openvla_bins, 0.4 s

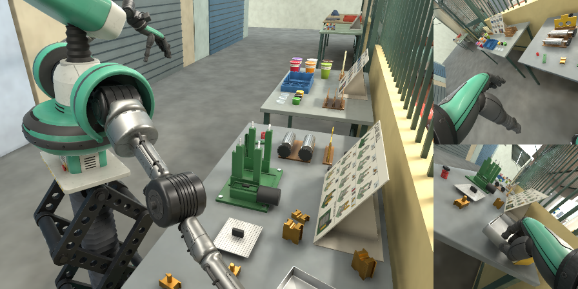R 154 373 672, 14 69 71, 36 -70 61, 0, tips 18 40 123, 24 54 125, 2 49 125, -13 47 121, -27 49 109. L -250 -370 1381, 0 90 44, -73 30 -61, 96, tips 15 12 123, 21 -106 124, 4 -106 125, -13 -107 122, -28 -104 102. Base. Camera 706, -1 -90 -44

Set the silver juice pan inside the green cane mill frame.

125 107 146 129 134 130 0 127 128 128 128 128 128 128 127 127 128 128 128 128 128 128 128 128 128 128 128 128 255 128 128 128 128 128 128 128 128 128 128 128 128 128 128 128 128 128 128
